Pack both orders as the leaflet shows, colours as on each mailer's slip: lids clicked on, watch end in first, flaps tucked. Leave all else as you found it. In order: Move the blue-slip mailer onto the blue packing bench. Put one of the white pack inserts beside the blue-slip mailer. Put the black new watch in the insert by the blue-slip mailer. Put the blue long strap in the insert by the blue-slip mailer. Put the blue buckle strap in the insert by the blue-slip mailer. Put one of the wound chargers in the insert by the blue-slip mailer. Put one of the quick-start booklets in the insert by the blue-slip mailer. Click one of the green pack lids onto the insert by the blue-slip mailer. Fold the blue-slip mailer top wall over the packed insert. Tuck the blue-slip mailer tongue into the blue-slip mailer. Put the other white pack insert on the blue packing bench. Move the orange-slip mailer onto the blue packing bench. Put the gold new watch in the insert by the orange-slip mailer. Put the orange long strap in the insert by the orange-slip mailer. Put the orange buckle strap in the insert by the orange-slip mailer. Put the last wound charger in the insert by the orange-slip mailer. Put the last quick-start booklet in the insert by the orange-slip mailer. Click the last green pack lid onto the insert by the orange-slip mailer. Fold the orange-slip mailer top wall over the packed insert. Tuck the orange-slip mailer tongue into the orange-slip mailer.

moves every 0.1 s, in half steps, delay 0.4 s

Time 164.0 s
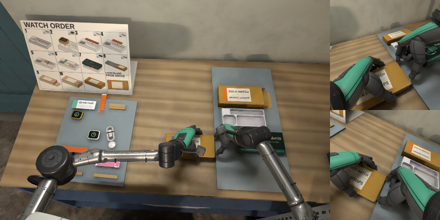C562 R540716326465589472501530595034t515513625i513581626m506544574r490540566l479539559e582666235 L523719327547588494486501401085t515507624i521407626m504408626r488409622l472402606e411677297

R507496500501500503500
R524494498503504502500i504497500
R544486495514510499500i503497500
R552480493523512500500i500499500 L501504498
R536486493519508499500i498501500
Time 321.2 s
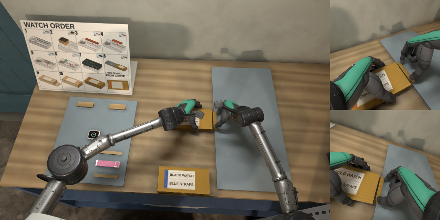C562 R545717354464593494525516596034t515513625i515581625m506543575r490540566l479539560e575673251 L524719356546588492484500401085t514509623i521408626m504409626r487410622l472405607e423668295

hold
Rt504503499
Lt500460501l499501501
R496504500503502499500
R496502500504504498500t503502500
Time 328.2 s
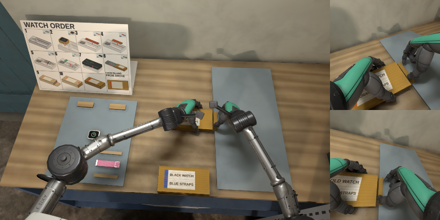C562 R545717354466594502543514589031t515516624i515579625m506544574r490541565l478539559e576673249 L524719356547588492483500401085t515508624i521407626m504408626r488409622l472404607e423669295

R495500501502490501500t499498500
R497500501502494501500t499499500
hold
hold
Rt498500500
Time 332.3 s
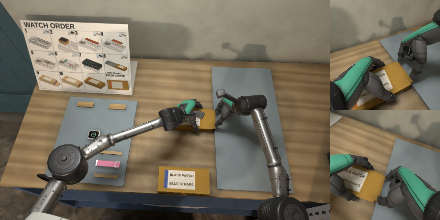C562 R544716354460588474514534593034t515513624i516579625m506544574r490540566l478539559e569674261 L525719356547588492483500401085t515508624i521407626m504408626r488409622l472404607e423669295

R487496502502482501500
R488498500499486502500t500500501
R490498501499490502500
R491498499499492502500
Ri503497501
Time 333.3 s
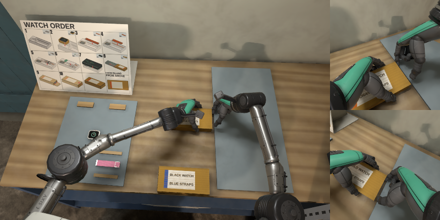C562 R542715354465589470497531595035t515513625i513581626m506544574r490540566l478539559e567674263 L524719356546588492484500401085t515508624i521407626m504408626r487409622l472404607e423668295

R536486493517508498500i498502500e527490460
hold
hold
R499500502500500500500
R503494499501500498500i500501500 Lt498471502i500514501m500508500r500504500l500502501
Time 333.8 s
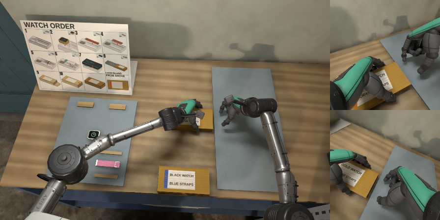C562 R551712354464592483504520598033t515513625i516578626m506544574r490540566l478539559e572673256 L525719356547588492484500401085t515508624i521407626m504408626r488409622l472404607e423669295

R515458490508498486500 Lt499490502i500505501m500503500r500502500l500501500
R524418482512496475500 L500500500t500501500i500499500m500499500r500499500l500499500
R529398477515496470500 L498486499t500501500i500499500
R529396477516496468500 L498468499499500502500t499501500i500498500m500498500r500498500l499498499
R527396476514498467500 L494438499501500505500t500501500i500498500m500498500r500497500l499497499
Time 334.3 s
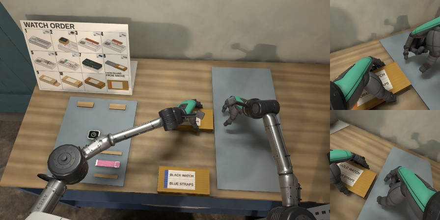C562 R551712354465592484505519598034t515513625i515580626m506544574r490540566l478539559e573673254 L525719356547588492483500401086t515508624i521407626m504408626r488409622l472404607e423669295

R526404478512498470500 L491418495502500513500t500503499i500495500m500493500r500492500l499494497
R515440486508500482500 L483418490504500525500i500492499m500488500r500487500l500493496
R505480496 L479430484505500535500t500501500i500493499e519440490
L477438484506500538500i500496498r500494499e524440486
L474442485506500538500i500497499l500498499
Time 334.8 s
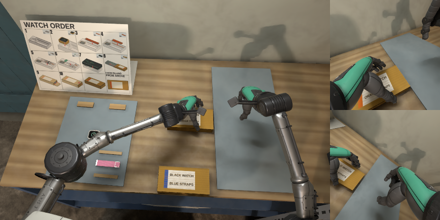C562 R560684348495600497505503600034t515513625i515580626m506544574r490540566l478539559e577665248 L524710356544589492483499401092t515512623i521404626m504405626r488406622l472401605e423665296

L473444482506502538500t500499500
L475448483506502538500
L484468491504500525500
L495490497
hold
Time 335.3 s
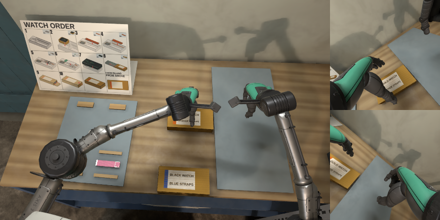C562 R562679347500600500505500600034t515513625i515580626m506544574r490540566l478539559e578663247 L518694353518598497484500401096t515513623i521395624m504394626r487394622l472397603e427651293

hold
hold
hold
hold
hold
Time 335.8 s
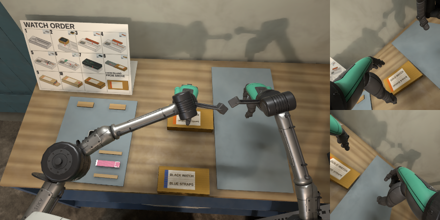C562 R562680347500600500505500600034t515513625i515580626m506544574r490540566l478539559e578663247 L513687351500600500483500401096t515512623i521394624m504394626r487394621l472396602e432645290

hold
hold
hold
hold
hold
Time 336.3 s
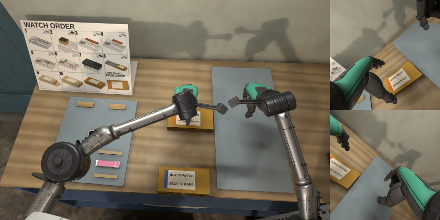C562 R562679347500600500505500600034t515513625i515580626m506544574r490540566l478539559e578663247 L513687351500600500483500401096t515512623i521394624m504394626r487394621l472396602e432645290

hold
hold
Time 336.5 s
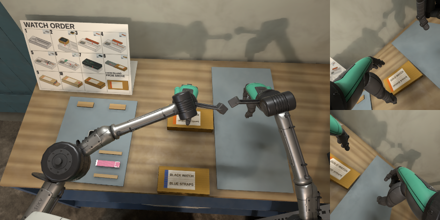C562 R562680347500600500505500600034t515513625i515580626m506544574r490540566l478539559e578663247 L513687351500600500483500401096t515512623i521394624m504394626r487394621l472396602e432645290

hold
hold
hold
hold
hold
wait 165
done
